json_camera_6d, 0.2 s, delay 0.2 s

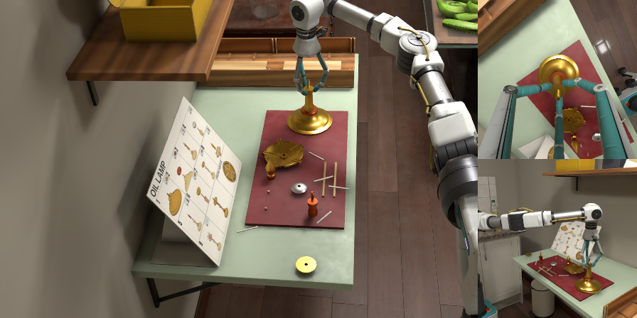R 222 -224 2026, 9 74 66, 31 61 -73, 25, tips 0 -18 198, 21 5 199, -12 12 198. Base. Camera 2134, -10 -75 -65
{"arm": {"position": [0.222, -0.224, 2.026], "rotation": [0.947, -0.271, 0.171, 0.307, 0.612, -0.729], "gripper": 0.025, "thumb": [0.000, -0.018, 0.198], "index": [0.021, 0.005, 0.199], "middle": [-0.012, 0.012, 0.198]}, "base": [0.000, 0.000, 0.000]}

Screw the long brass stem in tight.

{"arm": {"position": [0.226, -0.224, 2.027], "rotation": [0.949, -0.270, 0.164, 0.300, 0.613, -0.731], "gripper": 0.030, "thumb": [0.000, -0.021, 0.199], "index": [0.023, 0.007, 0.199], "middle": [-0.013, 0.014, 0.198]}, "base": [0.000, 0.000, 0.000]}
